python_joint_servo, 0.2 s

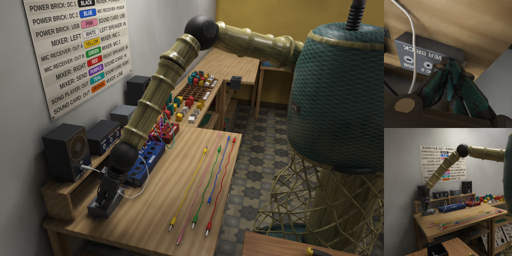R joints 110 -14 25 70 -66 -41 95, 914 102 70, 38 -20 -90, 41 91 -3, 10. Torso joints 672. Base. Camera 741 909 762, -14 -87 -46, -99 15 2
arm.servo_j([1.922, -0.242, 0.443, 1.226, -1.155, -0.723, 1.658])
arm.gripper.move(0.010)
torso.move(0.672)
base.move(0.000, 0.000, 0.000)

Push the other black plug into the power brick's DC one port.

arm.servo_j([1.922, -0.242, 0.444, 1.227, -1.154, -0.724, 1.657])
arm.gripper.move(0.021)
